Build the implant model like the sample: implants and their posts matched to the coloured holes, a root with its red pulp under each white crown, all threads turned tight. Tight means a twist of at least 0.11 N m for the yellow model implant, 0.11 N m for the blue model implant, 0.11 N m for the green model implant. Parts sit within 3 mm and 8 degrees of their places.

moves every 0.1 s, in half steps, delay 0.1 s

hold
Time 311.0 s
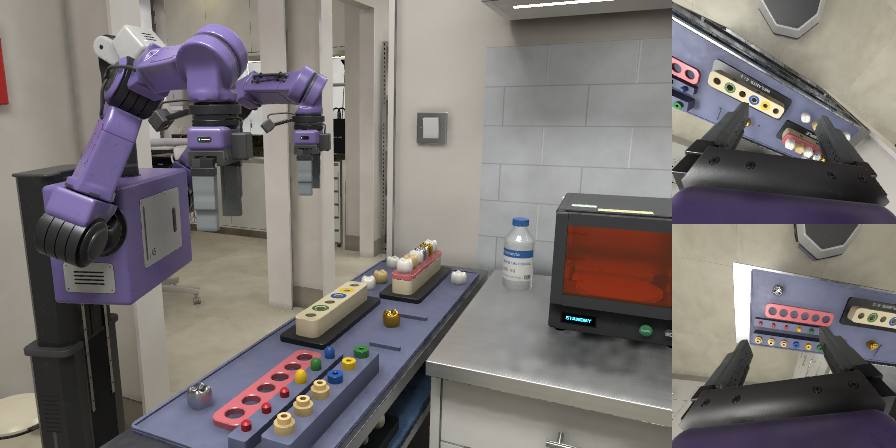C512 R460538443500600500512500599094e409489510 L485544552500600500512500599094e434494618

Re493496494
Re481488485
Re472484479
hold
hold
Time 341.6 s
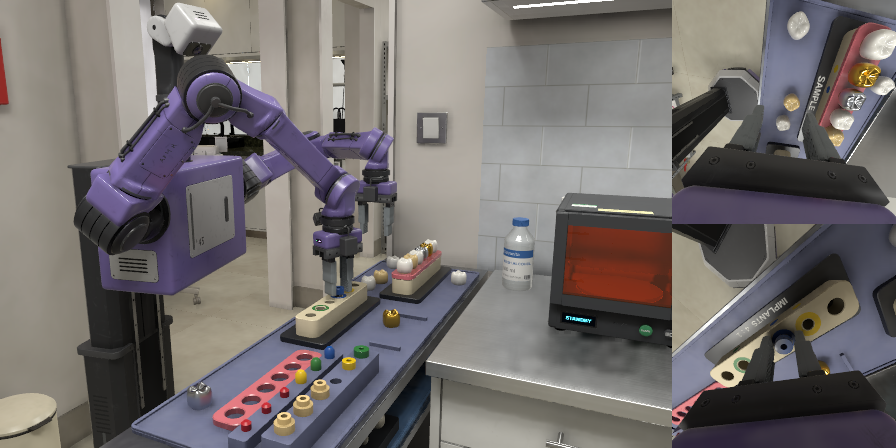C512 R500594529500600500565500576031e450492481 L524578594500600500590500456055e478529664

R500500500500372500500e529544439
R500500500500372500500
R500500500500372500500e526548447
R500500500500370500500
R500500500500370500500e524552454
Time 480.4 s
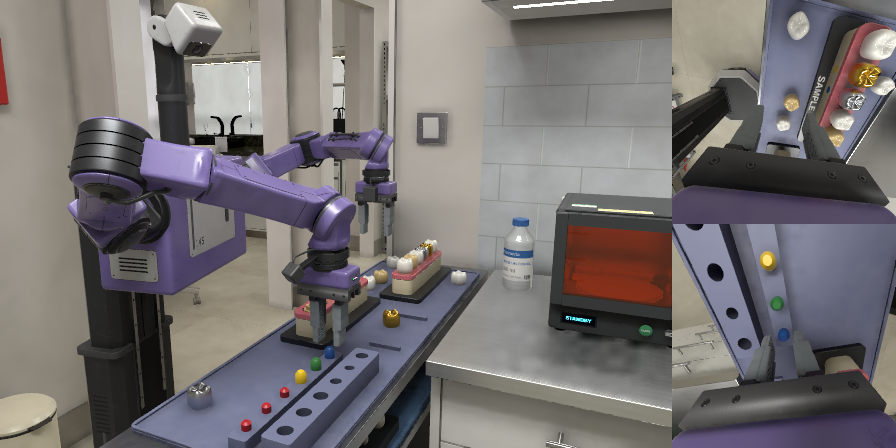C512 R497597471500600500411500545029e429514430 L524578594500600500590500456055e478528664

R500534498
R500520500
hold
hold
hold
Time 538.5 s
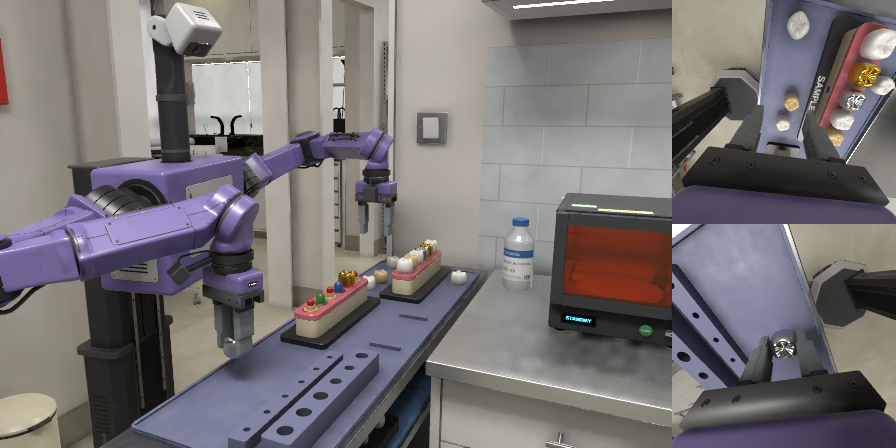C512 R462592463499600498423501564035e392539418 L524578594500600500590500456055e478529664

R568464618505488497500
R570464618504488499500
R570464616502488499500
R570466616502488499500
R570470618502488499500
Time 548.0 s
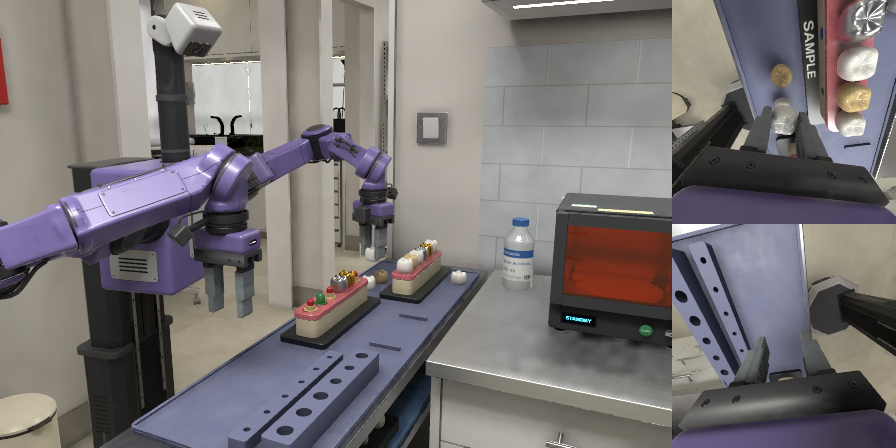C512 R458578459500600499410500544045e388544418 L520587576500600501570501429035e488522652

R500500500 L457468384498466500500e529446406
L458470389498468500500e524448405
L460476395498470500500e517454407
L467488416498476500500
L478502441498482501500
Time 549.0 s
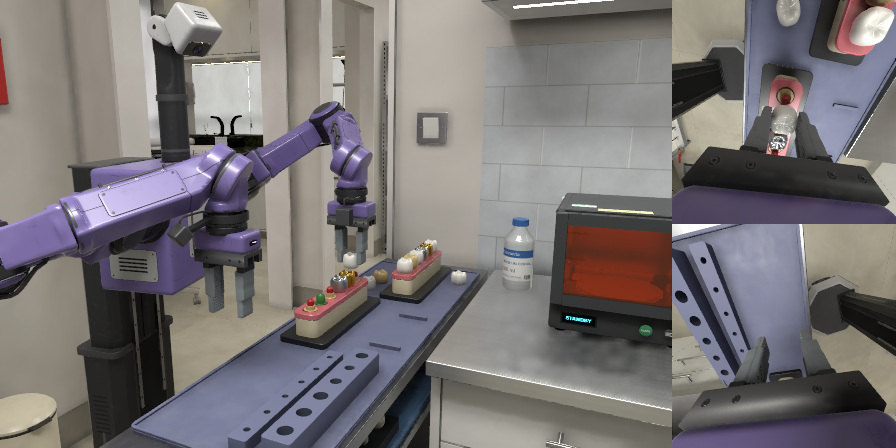C512 R458578459500600500410500544045e388544418 L508582543500600500589500455035e496509624

hold
L501500502
L502500507499500498500
L505498512499500496500
L507498512499500496500
L507500514499500496500
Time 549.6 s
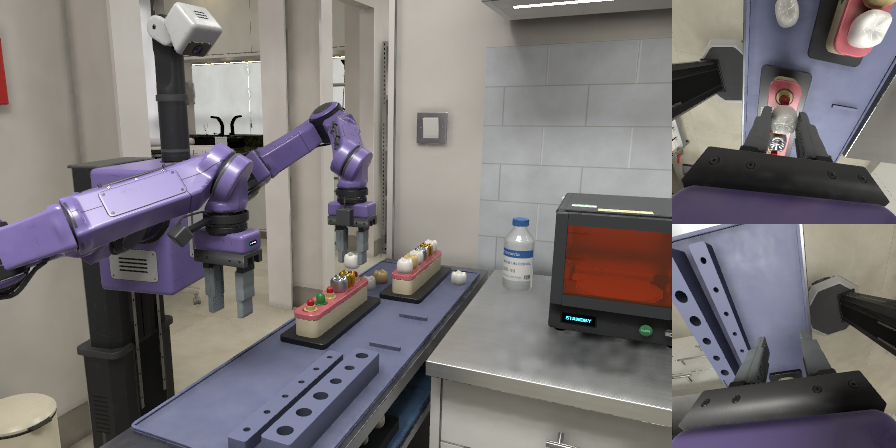C512 R458578459500600500410500544045e388544418 L508582544501600499590499455035e495509626

L507500512499500496500
L505502512
L502506507499500498500
L499510504497500497500
L498512501497500495500
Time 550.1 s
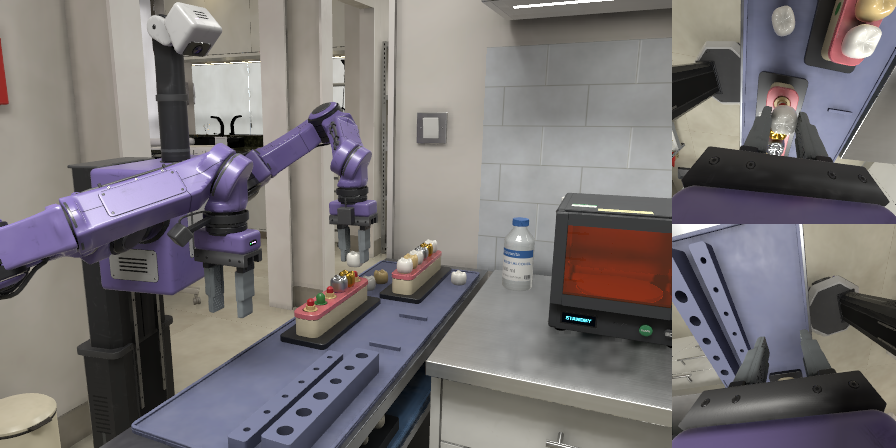C512 R458578459500600500410500544045e388544418 L510582547504600498589496455035e495509629

L498514501
L500514502499500496500
L498514501499500498500
L498514501497500495500
L498512501496500493500
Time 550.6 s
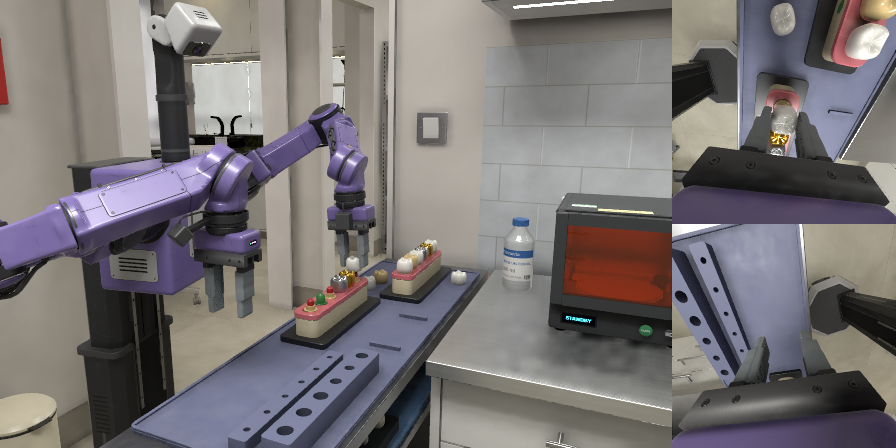C512 R458578459500600500410500544045e388544418 L509585547507600497589493455035e495510629

L500512502494500490500e501510511
L500512502496500491500
L500510500
L500508500
L500506498
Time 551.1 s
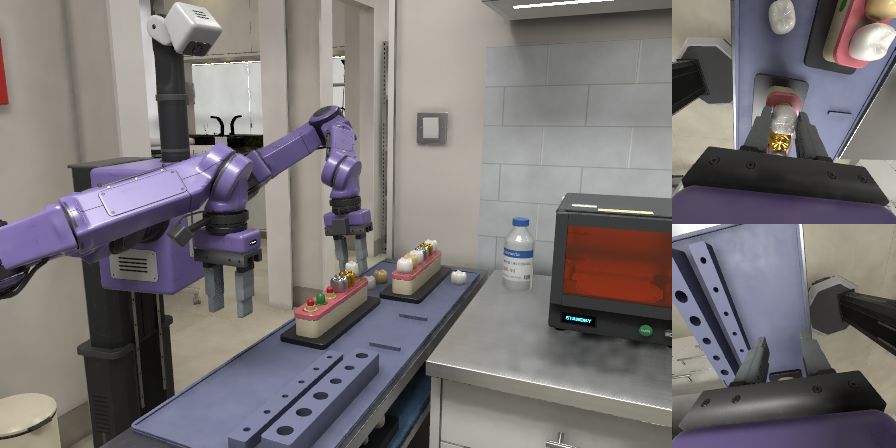C512 R458578459500600500410500544045e388544418 L509588547512599494589487456035e495511631

L502504499
hold
L504504499
L502506499501500502500
L500508498504500509500
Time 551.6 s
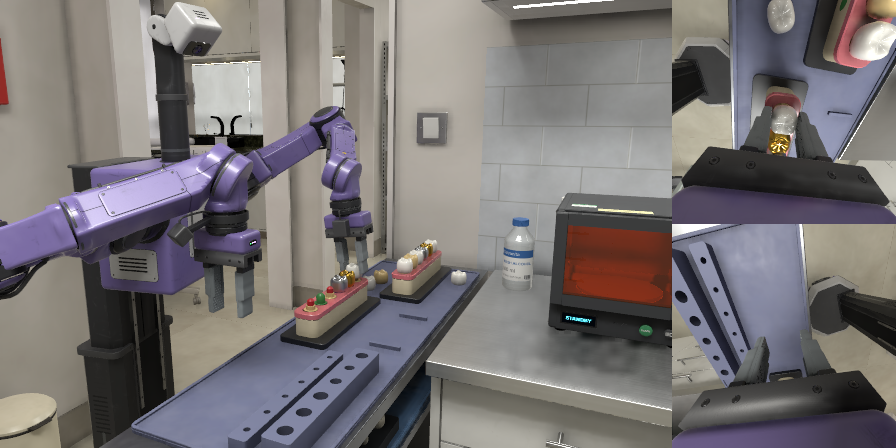C512 R458578459500600500410500544045e388544418 L510589547512599494589486456035e495512631

L500506500506500516500
L500506500508500518500
L500504500508500516500
L500504500
hold
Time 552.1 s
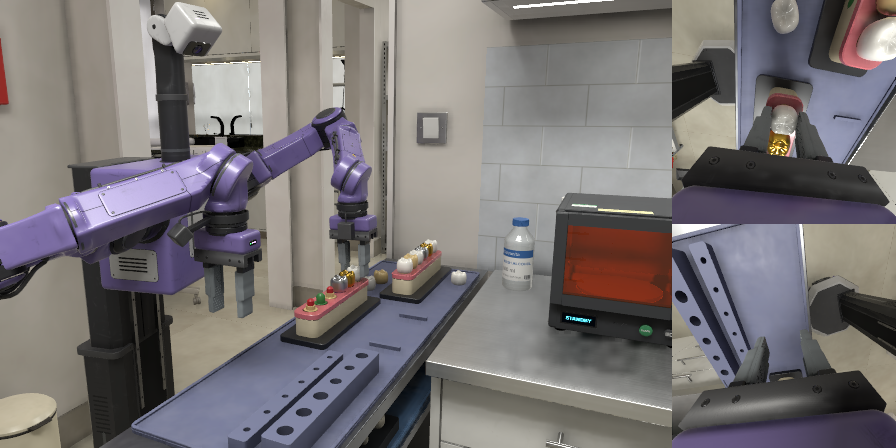C512 R458578459500600500410500544045e388544418 L510590547502600499590498456035e497512627

hold
L500502500500500500510
hold
hold
hold
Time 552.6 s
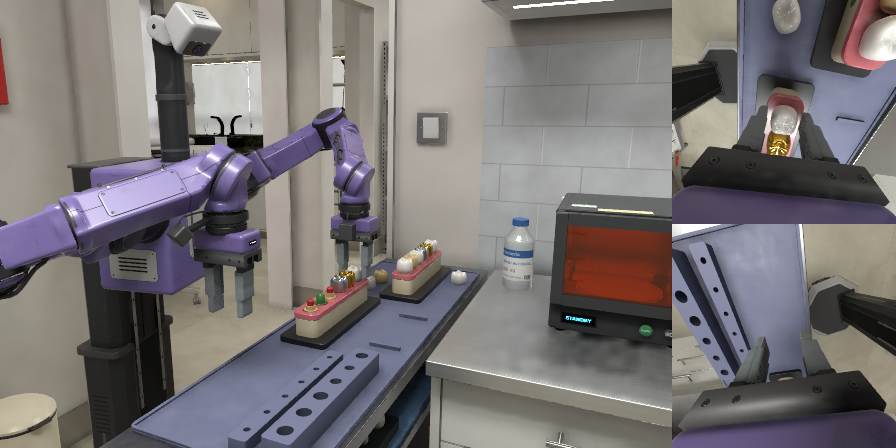C512 R458578459500600500410500544045e388544418 L510591547500600500590500456045e497513627

L500496502
L500476502
L503454503
L525446514e487490517
L554452532500500500510e491504529
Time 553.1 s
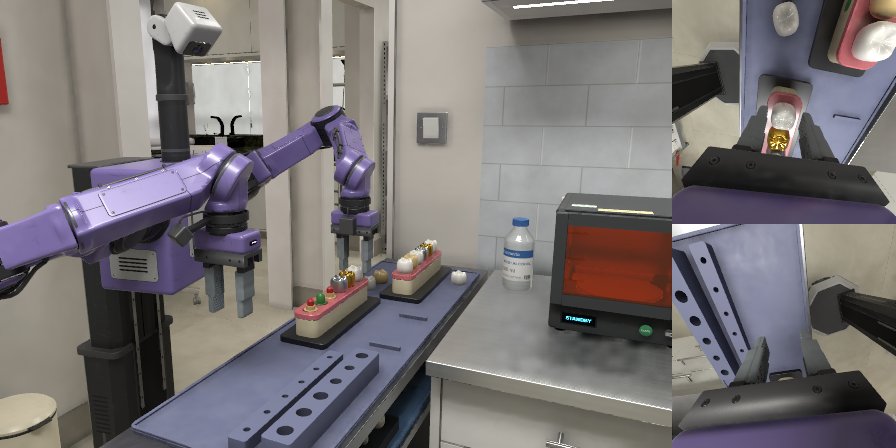C512 R458578459500600500410500544045e388544418 L510586547500600500590500456045e496511627

L583472549
L601488560
L607500566
L607502566
L607502566e508528516
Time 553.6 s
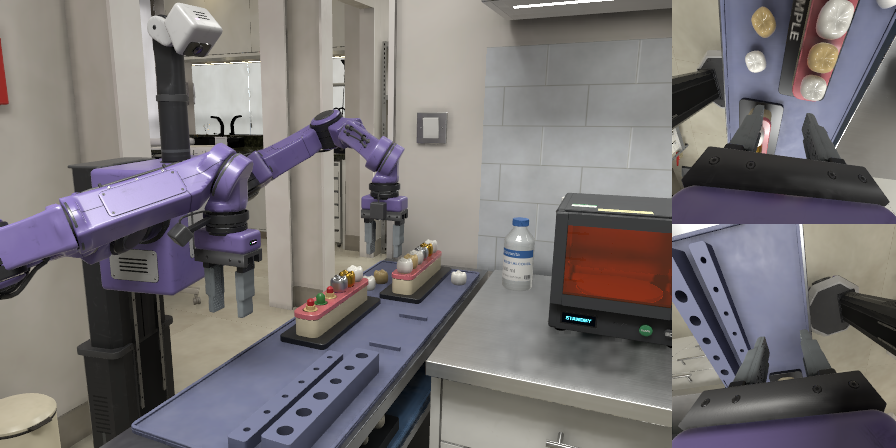C512 R458578459500600500410500544045e388544418 L529581558500600500590500455055e495514634

L607500566e510530511
L609502566
L609502566
L610502564
L608504564
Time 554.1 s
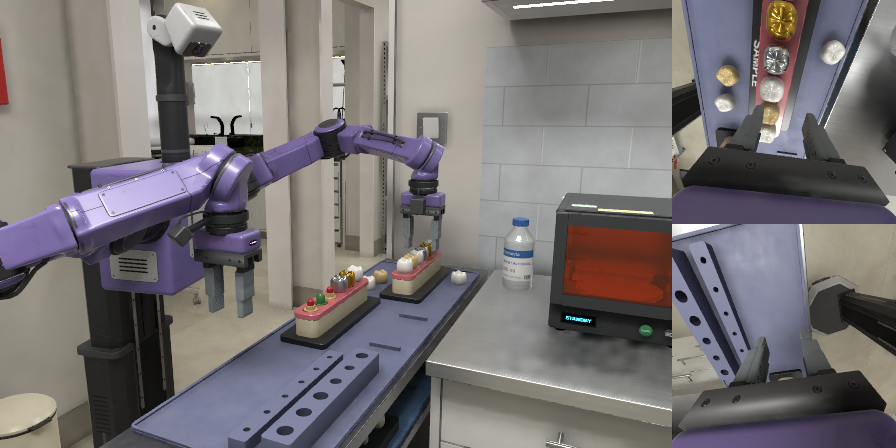C512 R458578459500600500410500544045e388544418 L552582572499600500590500455055e497520636

L602520560
L595538557
L580560544
L561572528e523550473
L537566509
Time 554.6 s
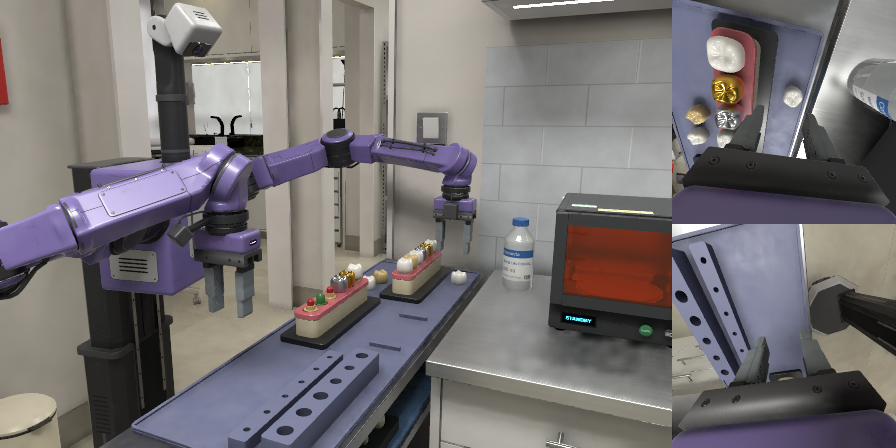C512 R458578459500600500410500544045e388544418 L574590585499600500590501455055e503528629

L516552496
L504530491
hold
L499504498
hold
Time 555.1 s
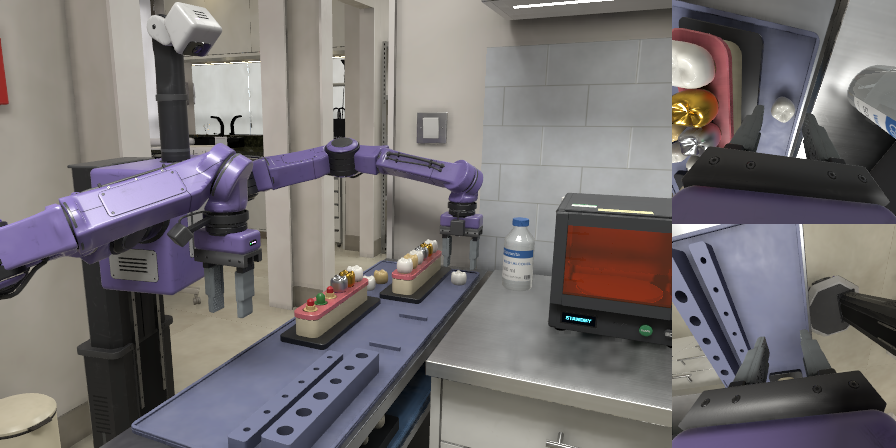C512 R458578459500600500410500544045e388544418 L576597584500600500590500455055e504532627

hold
hold
L500504500500510500500
L500510500500520500500
L500516500500530500500
